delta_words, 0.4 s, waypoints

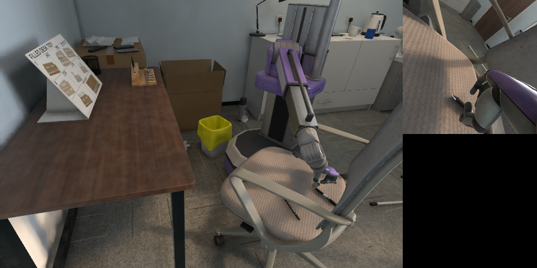R 540 722 765, 7 99 -15, 90 0 44, 6, tips 18 30 104, 18 65 105, 6 36 87, -9 31 79, -18 32 70. Base. Camera 1229, 1 52 85, 100 -3 0

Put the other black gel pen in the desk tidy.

R right 1 down 40 away 2 tipaway 0 open 1t500500500i499501500m500501500r500500499l500500501 B500500500
